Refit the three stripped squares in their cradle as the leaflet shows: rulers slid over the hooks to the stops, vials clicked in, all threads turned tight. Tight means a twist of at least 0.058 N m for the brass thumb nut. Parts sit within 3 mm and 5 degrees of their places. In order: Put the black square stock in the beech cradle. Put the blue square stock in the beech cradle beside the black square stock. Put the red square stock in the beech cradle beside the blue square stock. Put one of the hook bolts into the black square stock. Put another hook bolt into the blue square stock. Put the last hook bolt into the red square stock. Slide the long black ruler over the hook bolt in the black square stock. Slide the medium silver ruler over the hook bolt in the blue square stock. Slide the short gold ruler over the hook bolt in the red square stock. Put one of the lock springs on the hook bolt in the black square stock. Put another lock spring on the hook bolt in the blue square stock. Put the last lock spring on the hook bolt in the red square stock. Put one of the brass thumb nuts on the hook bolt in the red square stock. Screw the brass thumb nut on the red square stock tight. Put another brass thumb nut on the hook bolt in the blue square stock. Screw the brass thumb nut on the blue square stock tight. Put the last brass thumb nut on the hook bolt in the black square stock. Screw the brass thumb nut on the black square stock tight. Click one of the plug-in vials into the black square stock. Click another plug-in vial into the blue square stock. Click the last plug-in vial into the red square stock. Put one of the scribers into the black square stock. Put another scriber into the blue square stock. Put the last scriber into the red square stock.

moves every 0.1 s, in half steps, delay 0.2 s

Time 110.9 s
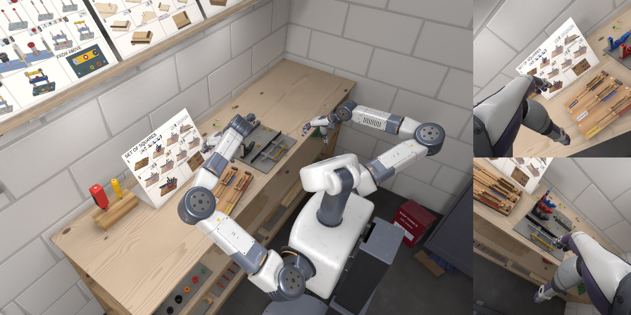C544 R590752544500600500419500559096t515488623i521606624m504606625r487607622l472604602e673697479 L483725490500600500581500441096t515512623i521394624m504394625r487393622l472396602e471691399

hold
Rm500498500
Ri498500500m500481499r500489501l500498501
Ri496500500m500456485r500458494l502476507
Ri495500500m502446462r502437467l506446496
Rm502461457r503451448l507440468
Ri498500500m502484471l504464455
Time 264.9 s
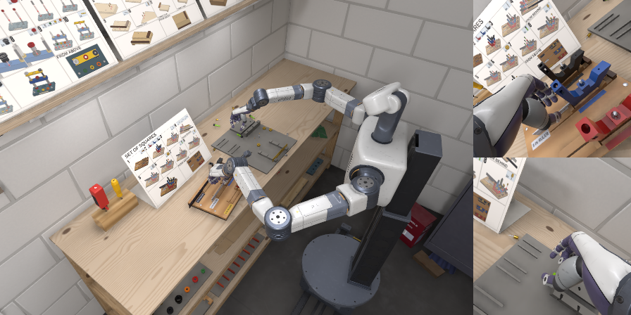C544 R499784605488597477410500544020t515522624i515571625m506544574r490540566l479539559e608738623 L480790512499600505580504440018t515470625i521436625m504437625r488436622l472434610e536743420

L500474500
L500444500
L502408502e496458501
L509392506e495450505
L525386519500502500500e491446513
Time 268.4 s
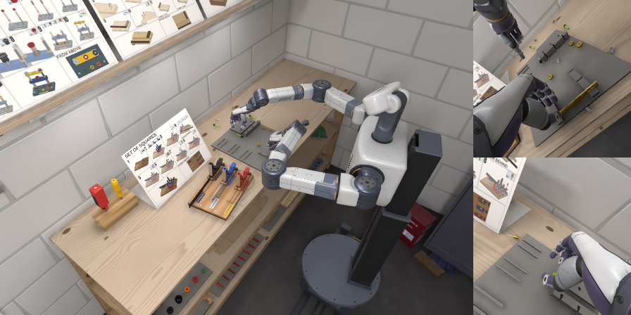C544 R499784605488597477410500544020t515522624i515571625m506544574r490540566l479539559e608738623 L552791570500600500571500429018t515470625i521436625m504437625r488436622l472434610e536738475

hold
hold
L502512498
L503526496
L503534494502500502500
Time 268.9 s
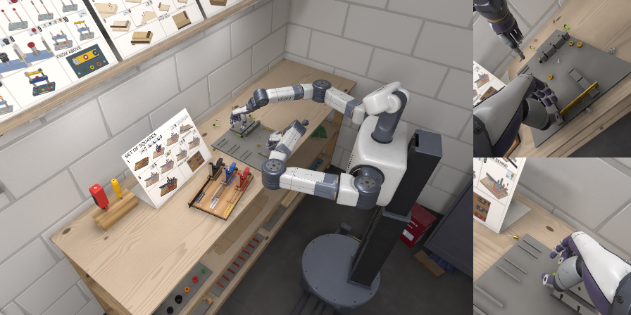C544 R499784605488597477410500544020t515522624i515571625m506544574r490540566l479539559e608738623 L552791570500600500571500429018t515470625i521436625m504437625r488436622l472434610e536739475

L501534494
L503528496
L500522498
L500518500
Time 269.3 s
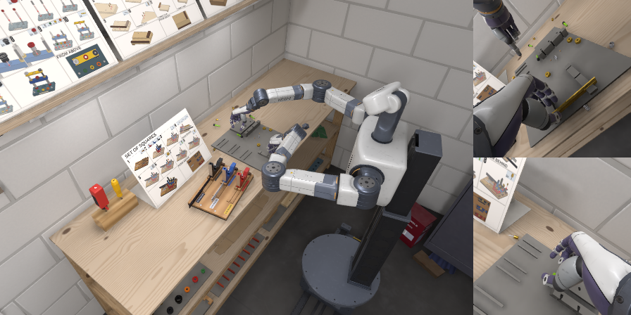C544 R499784605488597477410500544020t515522624i515571625m506544574r490540566l479539559e608738623 L552797569499600501571501429018t515470625i521436625m504437625r488436622l472434610e536743474

L500516500
L500510500
hold
hold
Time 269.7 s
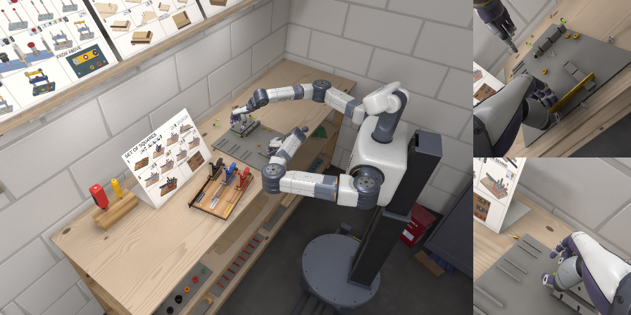C544 R499784605488597477410500544020t515522624i515571625m506544574r490540566l479539559e608738623 L553800569499600500571501429018t515470625i521436625m504437625r488436622l472434610e537745474

Lt500494500i500505500m500504501r500506500l500506500
hold
Lt500494500i500506500m500505500r500506500l501506500
Lt500495500i500506500m500506500r500506500l501507500
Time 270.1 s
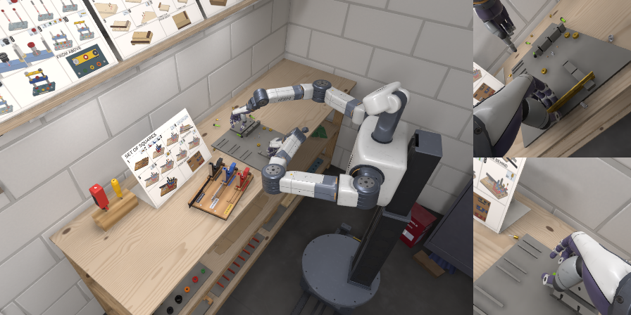C544 R499784605488597477410500544020t515522624i515571625m506544574r490540566l479539559e608738623 L553801569499600501571501429011t515466625i521440626m504440626r488441622l472438610e537745474

Lt500495500i500506500m500506500r500506500l500506500
Lt500495500i500500499m500506500r500505500l500505499
Lt500498499i499503499m500501499r500505499l500505499
L502494500t501494497i499506498m501501498l500503500
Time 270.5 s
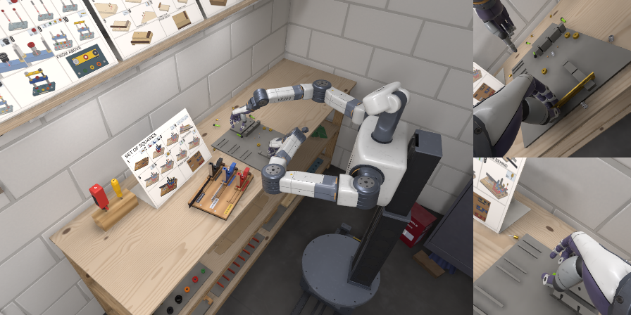C544 R499784605488597477410500544020t515522624i515571625m506544574r490540566l479539559e608738623 L552800569499600501571501429000t515460625i521443626m504446626r488448622l472446609e537745474

L502486500t501489496i499509498m501502498
L502472500t501488495i500510496m500504498e498480502
L500464500m500503499e496474499
L500472500t501490496i500508497l500501500
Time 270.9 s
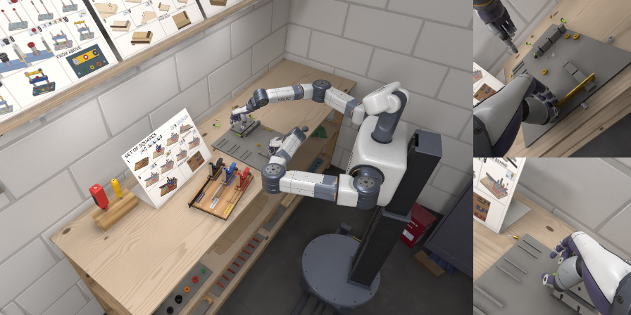C544 R499784605488597477410500544020t515522624i515571625m506544574r490540566l479539559e608738623 L553798569499600501571501429000t515459624i521445626m504447625r487450622l472449609e536743475

Lt500492498i499507498m500501500
L500498500t500491497
Lt500490496i499508497m500502499
Lt500488496i499509497r501502499
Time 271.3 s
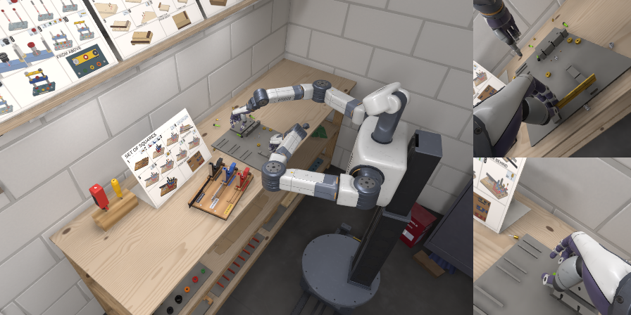C544 R499784605488597477410500544020t515522624i515571625m506544574r490540566l479539559e608738623 L553795569499600501571501429000t515459624i521445626m504447625r487450622l472450609e536741475

L499494485
L497484461t501488495
L491478427500498500500
L487478400500496500500t500488495i500510496e478480410
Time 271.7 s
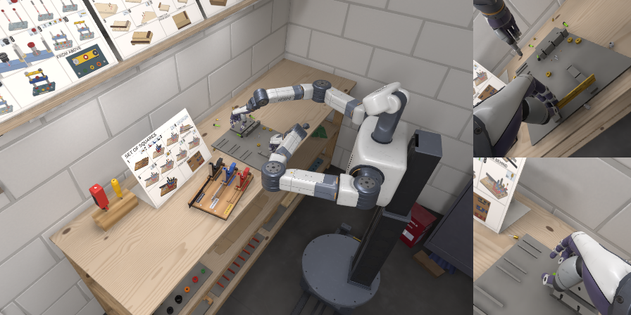C544 R499784605488597477410500544020t515522624i515571625m506544574r490540566l479539559e608738623 L552793566499600500571501429000t515458624i521445626m504447625r488450621l472450609e535740472

L480480380500494502500
L475484375
L469488374498496500500
L462490377498496500500e506484363
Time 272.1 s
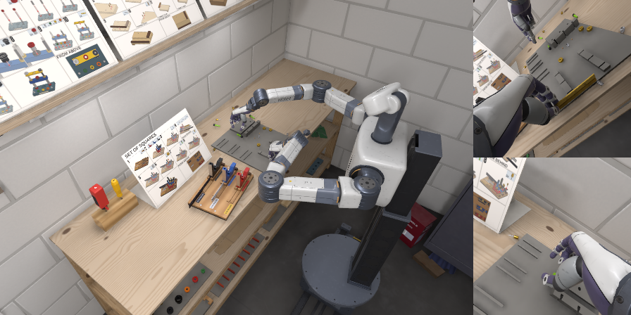C544 R499784605488597477410500544020t515522624i515571625m506544574r490540566l479539559e608739623 L549789545498600501573502431000t515459624i522445626m504447625r488450622l472450609e531737452

L456490380498494502500
L449492382
L442494385498496502500
L435496390498496502500e549490369
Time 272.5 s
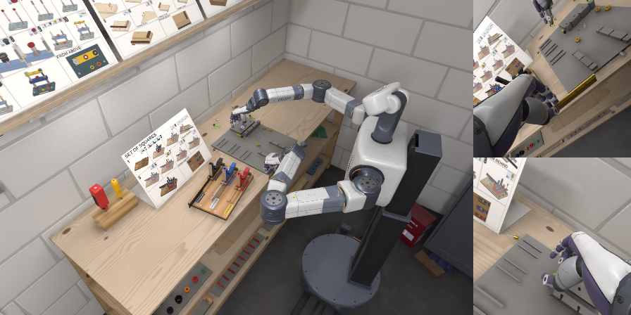C544 R499784605488597477410500544020t515522624i515571625m506544574r490540566l479539559e608738623 L541788521497600500575502434000t515459624i522445626m504447625r488450622l472450609e534735425

L428496395498494502500e555486382
L420496397498494502500
L416496405500494502500
L407498409500494502500
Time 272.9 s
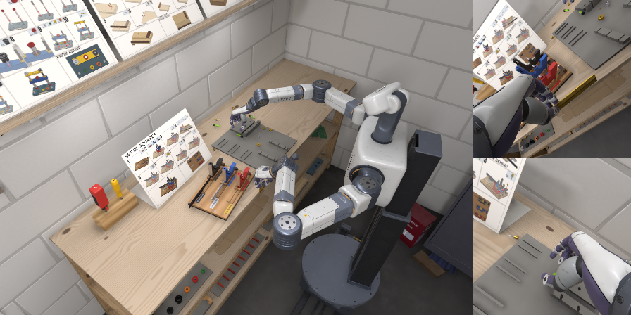C544 R499784605488597477410500544020t515522624i515571625m506544574r490540566l479539559e608739623 L527787500496600499577502436000t515459624i522445626m504447625r488450622l472450609e545733402

L404500415
L399500420500496502500
L394502425500494502500
L393504431498494502500e510494488
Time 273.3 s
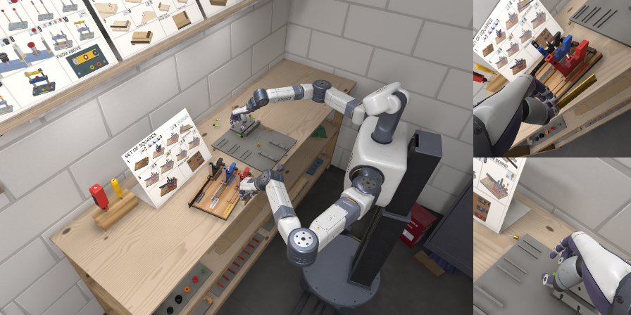C544 R499784605488597477410500544020t515522624i515571625m506544574r490540566l479539559e608738623 L509787483495600499579503438000t515459624i522445626m504447625r488450622l472450609e554734389

L392506439498496502500e498494500
L396510448500496502500e492500509
L410514458500496502500e488504512
L435516469
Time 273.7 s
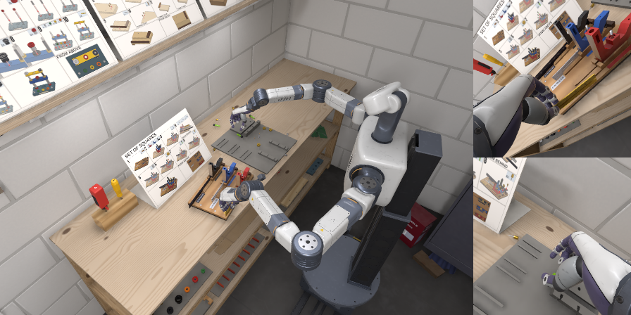C544 R499784605488597477410500544020t515522624i515571625m506544574r490540566l479539559e608738623 L488788471495600498581503441000t515459624i522445626m504447625r488450622l472450609e555733388

L463512483500498502500
L487508493t500489496m500501500
hold
hold
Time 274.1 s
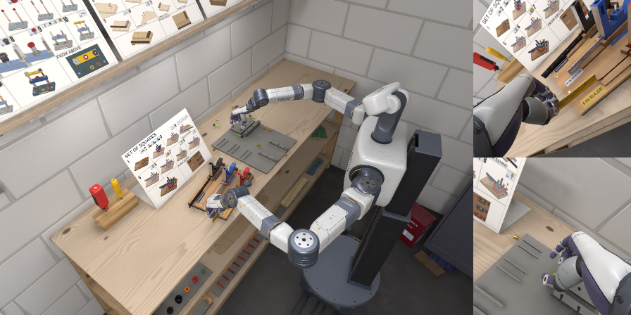C544 R499784605488597477410500544020t515522624i515571625m506544574r490540566l479539559e608738623 L479791467494600497582503442000t515459624i522445626m504447625r488450622l472450609e553734390

hold
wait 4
L505508497
L507514495500498498500
L507514497
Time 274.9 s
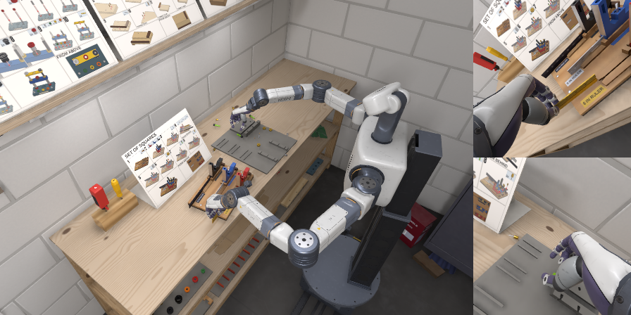C544 R499784605488597477410500544020t515522624i515571625m506544574r490540566l479539559e608738623 L479791467494600497582503442000t515459624i522445626m504447625r488450622l472450609e554734390

L501510504
L500508508
L500508510
L500508510
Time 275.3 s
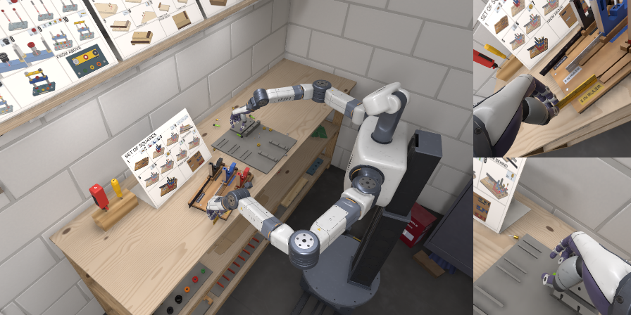C544 R499784605488597477410500544020t515522624i515571625m506544574r490540566l479539559e608738623 L480793467495600497582503443000t515459624i522445626m504447625r488450622l472450609e553735390

L500510510
L502508511
L502504509
L503500507t499489496i498510496r500503498
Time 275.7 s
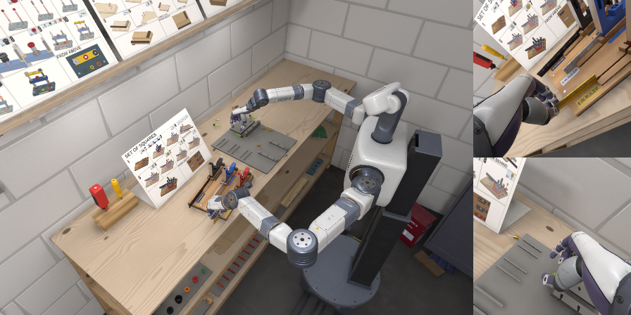C544 R499784605488597477410500544020t515522624i515571625m506544574r490540566l479539559e608738623 L480795469495600497582503443000t515459624i522446626m504447625r488450622l472450609e552735391

hold
hold
hold
L505502505504504499500
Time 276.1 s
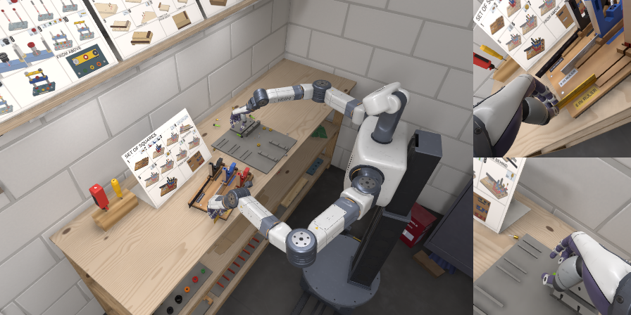C544 R499784605488597477410500544020t515522624i515571625m506544574r490540566l479539559e608738623 L480795470495600497582503443000t515459624i521446626m504447625r487450621l472450609e552735392

L510504512507506497500
L512506521
L514506525504502499500
L513506529
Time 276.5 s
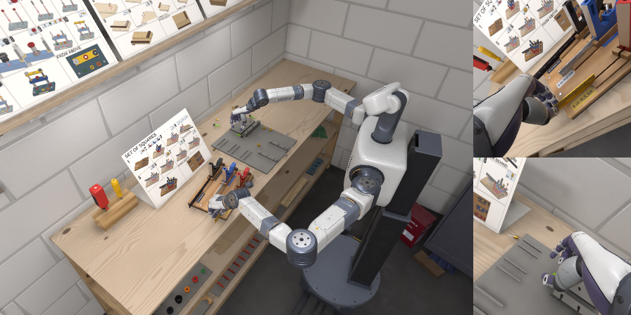C544 R499784605488597477410500544020t515522624i515571625m506544574r490540566l479539559e608738623 L482796472496600500581503441000t515459624i521446626m504447625r487450621l472450609e552736392

L513506527502500498500t500491497i500509497m501500500r501501499
L515504529502500498500t499493498i500508497m500499500
L516502532502500498500
L516502534m500502499r499500500
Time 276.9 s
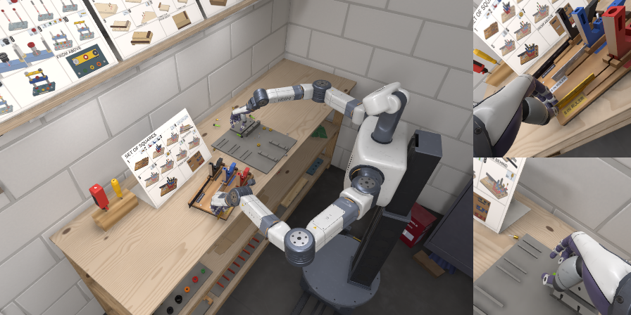C544 R499784605488597477410500544020t515522624i515571625m506544574r490540566l479539559e608738623 L484797477497600502581504441000t515459624i521445626m504446625r488450621l472450609e551737393

L516502532502500498500t500491497
L514502525t500490497m500503499e492498511
L509500518t500489496i499509496e492496511
L506498513t500488496i499510496r501500500e495496507
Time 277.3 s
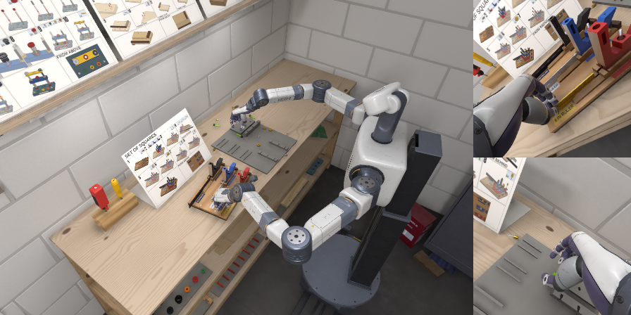C544 R499784605488597477410500544020t515522624i515571625m506544574r490540566l479539559e608738623 L487798483498600503581504441000t515459624i521446626m504447625r487450621l472450609e549737396

L506500511t499493497i500508497m500501499e495498507
L505498507
hold
Lt499492497r500499500
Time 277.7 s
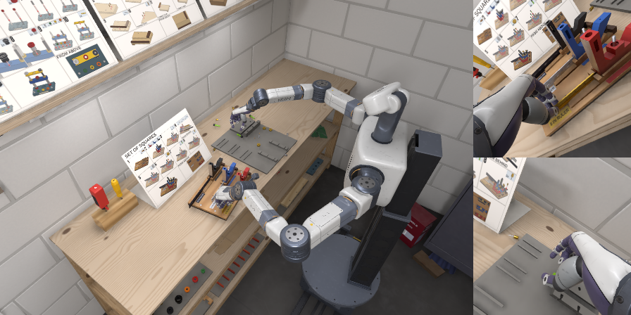C544 R499784605488597477410500544020t515522624i515571625m506544574r490540566l479539559e608738623 L488798486498600504581504441000t515460624i522446626m504447625r488449621l472450609e548737397

L500500500t500490497
Lt500489496i498509496m500502499
Lt500488496
L500500502i499510496
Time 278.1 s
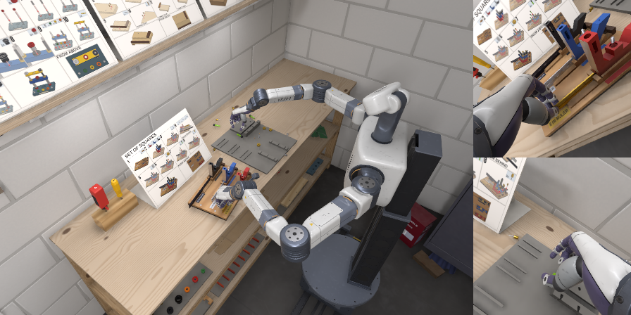C544 R499784605488597477410500544020t515522624i515571625m506544574r490540566l479539559e608738623 L488798486498600504581504441000t515459624i521445626m504447624r488449621l472450609e548737397

Lt499493498i500508498r500499500
hold
L502498502
Lm501501500
hold
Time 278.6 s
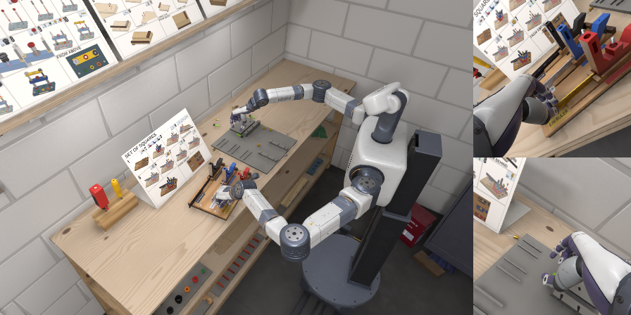C544 R499784605488597477410500544020t515522624i515571625m506544574r490540566l479539559e608738623 L488798486498600504581504441000t515460624i521446626m504447624r488448621l472450609e548737397

L500500500498500500500t500490496i499508496m500502499
L503500505t500492497i499507497r500499500
L504500511i500508497
L507500516i500507497m500501499
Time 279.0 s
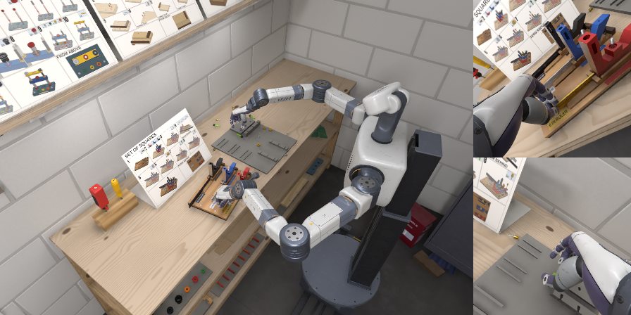C544 R499784605488597477410500544020t515522624i515571625m506544574r490540566l479539559e608738623 L489797486498600503581504441000t515459624i521446626m504447625r488448621l472450609e547737398

L507500516
L506500509
Lt499491497i499508497
Lt499493498
